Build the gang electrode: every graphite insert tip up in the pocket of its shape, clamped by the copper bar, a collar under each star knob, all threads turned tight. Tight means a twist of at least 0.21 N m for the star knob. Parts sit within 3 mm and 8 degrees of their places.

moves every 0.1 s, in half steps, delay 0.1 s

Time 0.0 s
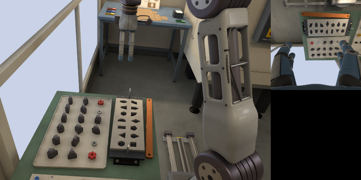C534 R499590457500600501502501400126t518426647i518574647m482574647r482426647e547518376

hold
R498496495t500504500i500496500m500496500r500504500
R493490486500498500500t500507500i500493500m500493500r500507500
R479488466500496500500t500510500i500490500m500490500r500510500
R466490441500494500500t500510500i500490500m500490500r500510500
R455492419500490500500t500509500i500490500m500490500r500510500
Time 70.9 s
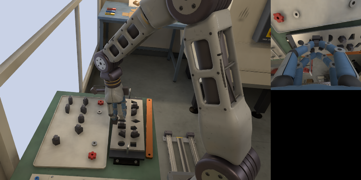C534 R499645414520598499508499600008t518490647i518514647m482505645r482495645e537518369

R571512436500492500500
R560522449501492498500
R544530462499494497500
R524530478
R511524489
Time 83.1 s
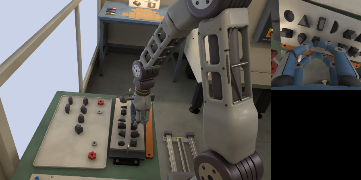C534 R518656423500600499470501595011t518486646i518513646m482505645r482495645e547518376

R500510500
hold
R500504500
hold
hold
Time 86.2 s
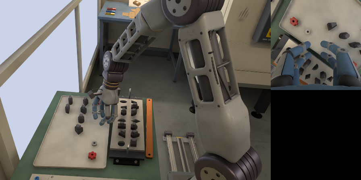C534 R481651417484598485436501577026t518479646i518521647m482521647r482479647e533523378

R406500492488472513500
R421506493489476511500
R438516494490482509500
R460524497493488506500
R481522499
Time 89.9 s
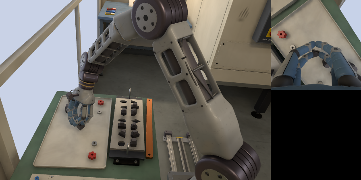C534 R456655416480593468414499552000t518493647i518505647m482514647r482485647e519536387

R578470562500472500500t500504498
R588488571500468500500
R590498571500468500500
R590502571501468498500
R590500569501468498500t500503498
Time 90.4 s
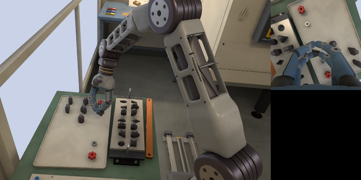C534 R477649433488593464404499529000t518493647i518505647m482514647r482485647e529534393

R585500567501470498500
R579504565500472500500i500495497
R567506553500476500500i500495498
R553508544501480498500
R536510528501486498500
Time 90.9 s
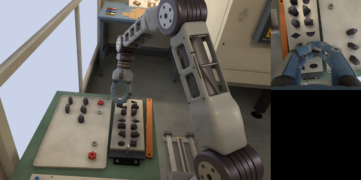C534 R498650449497593462400499504000t518492646i518505646m482514647r482485647e536538403

R521512517
R508510506
R501508503
R498506499t500503499i500496498
R498506499
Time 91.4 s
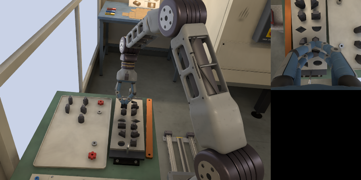C534 R502652452500593463400499500000t518492646i518505647m482514647r482485647e537541406

hold
Rt500503498
R500500500500498500500
hold
hold
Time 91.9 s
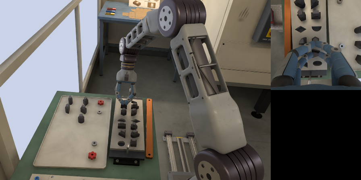C534 R502653452500593463400500499000t518492646i518505646m482514647r482485647e537541406

R499500502498500499500
hold
R501504503
R502506501
R500510500
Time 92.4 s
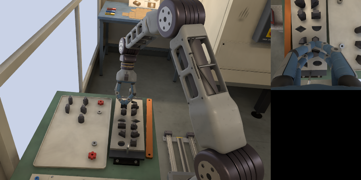C534 R502653453500592462400500499000t518492646i518505646m482514647r482485647e537542407

R500510500
R500512500t500502498i500497498
R500510500t500502498
R500506500t500502499
R500504500
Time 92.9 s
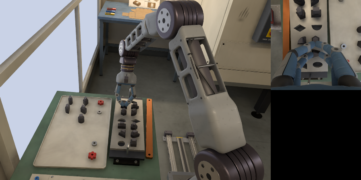C534 R502656452500592462400500499000t518492645i518505646m482514647r482485647e536543408

hold
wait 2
Rt500501500i500499500m500495498r500506498
Rt500495500i500507500m500499498r500501498
Rt500488500i500515501m500504499r500496499
Rt500487501i500517501m500506500r500494500
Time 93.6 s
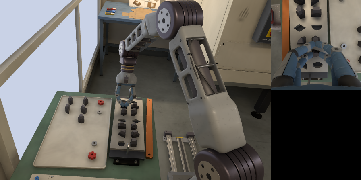C534 R502656452500592462400500499000t518491646i518506646m482515647r482485647e536543408

Ri500512501m500506500r500494500
Rm500503500r500497500
R500498500t500499500i500501500r500499500
R500496500
R500490500t500501500
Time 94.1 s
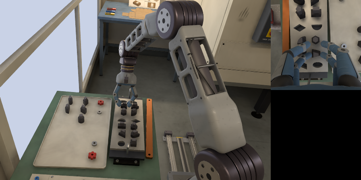C534 R502656452500592462400500499027t518478647i518522647m482520646r482480646e536543408

R500480500
R486470498t500501500i500499500
R461464495502496501500t500501500
R432470492502494501500
R409484491504492500500
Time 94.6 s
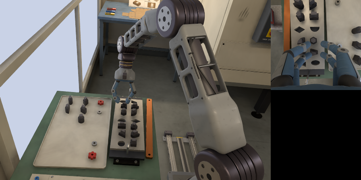C534 R498650452500593462400500498026t518479647i518521647m482520646r482479646e535541406

R395498487506490500500
R391502486506490500500
R391500488506492500500
R391502488506490500500
R391502488507490503500
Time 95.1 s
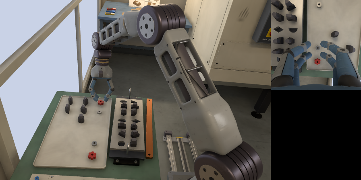C534 R472648449504594467401500490025t518480647i518521647m482520646r482479646e521547403

R391502488506490502500
R393502486506492502500
R397504488506492500500
R416512489506492502500
R442532494504494502500
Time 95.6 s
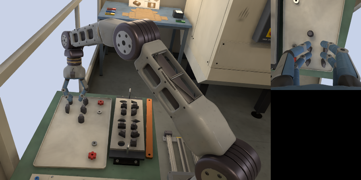C534 R444648446506596473402500481025t518480647i518521647m482520646r482480646e505560401

R471538497
R488534497
R498518499
R500512500
R502506501
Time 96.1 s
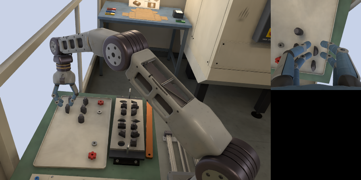C534 R436656445506597475402500479025t518480647i518521647m482520646r482480646e500568401

hold
hold
hold
R500504500
R500510500
R502518501
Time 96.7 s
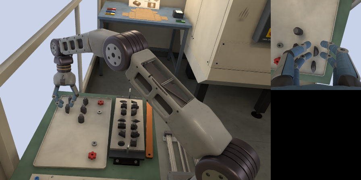C534 R436657445506597475402500479025t518480647i518521647m482520646r482480646e500568401

R502522501
R500520500
R500514500t500502500i500498500m500499500r500501500
Rt500505500i500494500m500495500r500505500
Rt500505500
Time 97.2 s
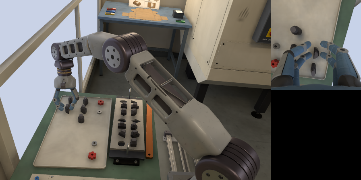C534 R436662445506597475402500479023t518481647i518520647m482520646r482480646e499570402

Rt500505500i500494500m500495500r500505500
Rt500505500i500494500m500495500r500505500
Rt500505500i500494500m500495500r500505500
Rt500505500i500494500m500495500r500505500
Rt500505500i500494500m500495500r500505500
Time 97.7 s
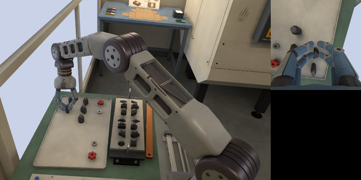C534 R436662445506597475402500479006t518489647i518511647m482513647r482487647e499570402

Rt500505500i500494500m500500499r500500499
Rt500501500i500498499m500498499r500502499
R500498500t500503498i500494497m500492497r500508497
R501488498t500507496i500488494m500486495r500514495
R505474498502504501500t500512494i500483491m500480491r500520491
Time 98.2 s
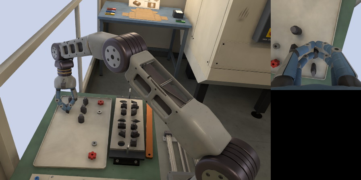C534 R436661445506597475402500479000t518493646i518506646m482512647r482489647e499570402

R519456495502516501500t500505498i500493496m500490496r500510496
R536444491500528500500t500501499i500497498m500495498r500505498
R556452484500544500500i500498499
R570470481500558500500t500501499m500494498
R579484481498564499500
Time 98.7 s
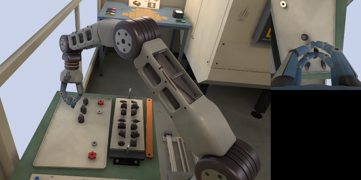C534 R443651443500597475400500498000t518493646i518506646m482512647r482489647e507556399

R579494481498564499500
R579498481500562500500
R579498481500562500500
R579498481500564500500
R580498483500564500500
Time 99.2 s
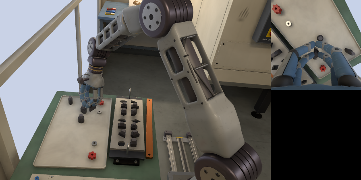C534 R463650438486597478415499553000t518493646i518506646m482512647r482489647e523536392

R582498484500564500500
R580500483498562499500
R580500485498560499500
R575502485501558498500
R565504488501550498500
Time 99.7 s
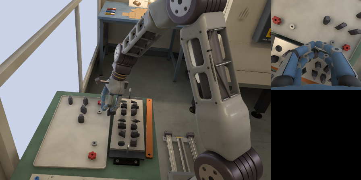C534 R486650434475596490463500593000t518493646i518506646m482512647r482489647e538524385

R551508491500540500500
R535510495500526500500
R519510495501514498500
R508510497
R502508501500502500500
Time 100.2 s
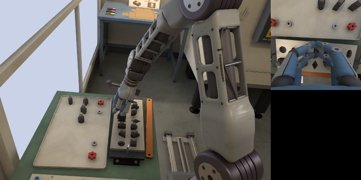C534 R496652432474596498488499599000t518493646i518506646m482512647r482489647e545520380

R500506500
R500504500
hold
R500502500
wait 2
R502502501
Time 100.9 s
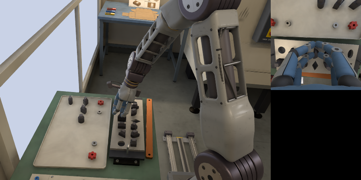C534 R496653432474596498489499599000t518493646i518506646m482512647r482489647e544521381

R502504501499502502500
R502506501
R500508500
R500510500
R500510500
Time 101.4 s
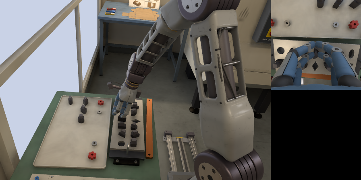C534 R496655432473596498490500599000t518493646i518506646m482512647r482489647e544521382

R500510500
R500508500
R500506500
R500504500
hold
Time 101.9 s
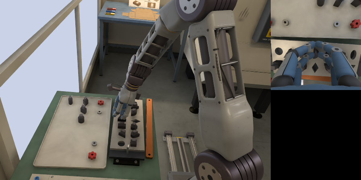C534 R496657432473596498490499599000t518493646i518506646m482512647r482489647e543522384

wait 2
Rt500499500i500500499m500497499r500503499
Rt500494500i500507500m500502499r500498499
Rt500491501i500511501m500505500r500494500
Rt500492501m500505500r500494500
Rm500504500
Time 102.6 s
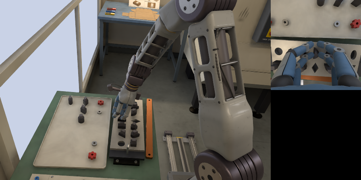C534 R496657432473596498490499599011t518486646i518513646m482515646r482485646e543522384

Rt500498500i500503500r500498500
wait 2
R500498500
R498496499
R489490500
R476486501499498502500
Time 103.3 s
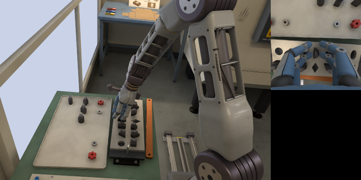C534 R496657432473596498490500599018t518483647i518517647m482517646r482482646e543522384

R445486501498498504500
R417490503500496506500t500498500i500502500m500502500r500498500
R398496501500496506500t500496500i500504500m500503500r500497500
R391498503499496508500t500497500m500503500r500497500
R387500501499496508500
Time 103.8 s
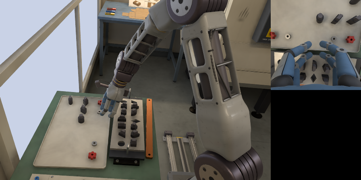C534 R483654432470595497488500599020t518482647i518518647m482518646r482482646e537524384

R393500502501496509500
R409504501499496508500
R426508502499498508500
R452510502
R473510502
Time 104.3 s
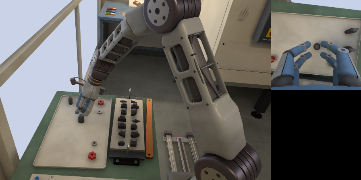C534 R456654432465593494484500599026t518479647i518521647m482521646r482479647e525532386

R489510500
hold
R500502500
hold
hold
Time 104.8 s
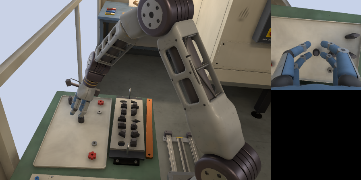C534 R451656432463593495484500599026t518479647i518521647m482521646r482479647e522534387

hold
R500504500
R500510500499502502500
R500518500499504502500
R502522501502506501500
R500520500
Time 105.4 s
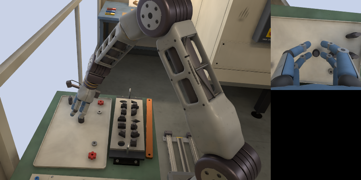C534 R451659433462592495486500599026t518479647i518521647m482521646r482479647e522534388

R500512500
R500506500
R500502500
hold
Rt500502500i500498500m500499500r500502500
Rt500505500i500495500m500495500r500505500
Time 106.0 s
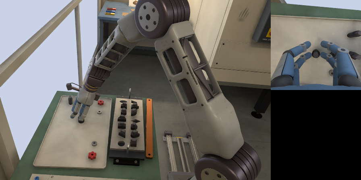C534 R451661433462592496488499599026t518479647i518521647m482521646r482479647e521536389

Rt500505500
Rt500505500i500495500m500495500r500505500
Rt500505500i500495500m500495500r500505500
Rt500505500i500495500m500495500r500505500
Rt500505500i500495500m500498500r500501500
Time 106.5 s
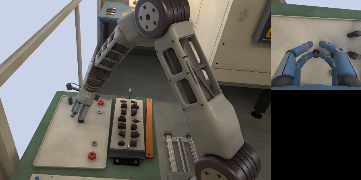C534 R451661433462592496488499599013t518486647i518515647m482515647r482485647e521536389

Rt500505500i500495500m500500499
Rt500505500i500495500m500500499r500500499
Rt500505500i500495500
Ri500495500
Rt500502499i500496498m500495499r500506499
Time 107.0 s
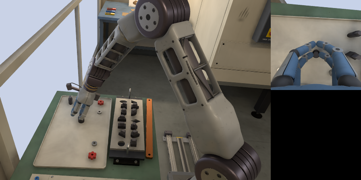C534 R451661433462592496488499599000t518493647i518509647m482515647r482485647e521536389

R500498500t500506496i500490494m500489496r500512496
R501488498t500502498i500496497m500495498r500506498
R506474496500498500500
R519454486500494500500
R537444472500490500500
